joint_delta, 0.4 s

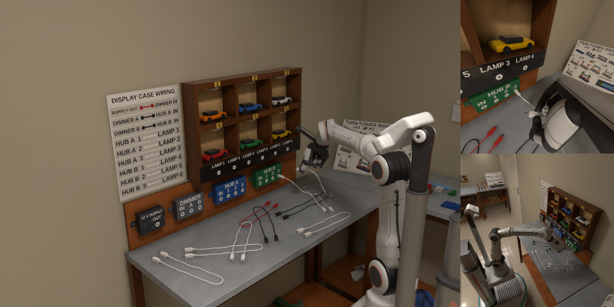R joints 26 2 90 -17 55 29, 646 -244 167, 33 26 -91, 50 -86 -6, 0, tips 24 53 154, 27 80 157, 9 64 89, -14 61 79, -31 59 72. Torso joints 290. Base. Camera -475 1135 835, 72 -62 -31, -66 -75 -4

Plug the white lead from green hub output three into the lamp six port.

R451526431262580817500t502516492i502484490m500499500r499500500l501500501
